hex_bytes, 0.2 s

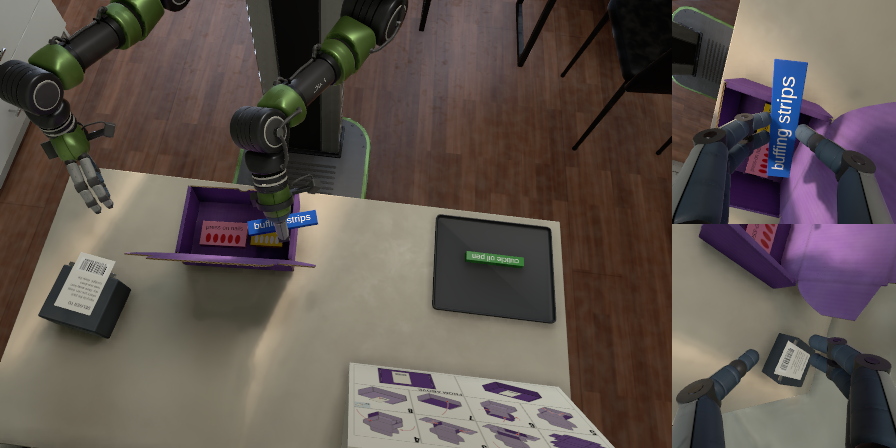R -432 873 421, 32 71 -63, 32 -71 -63, 55, tips 0 -36 145, 12 35 147, -12 36 147. L -87 912 392, 4 100 2, 19 1 -98, 25, tips 0 21 145, 12 -22 146, -12 -22 146. Base. Camera 1034, 2 92 39, 100 -2 0

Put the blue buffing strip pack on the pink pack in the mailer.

7FC7FE80080080080090B8008008008008008008008008005C677187E7E57D4959E9C800800800800800800800800800800800800
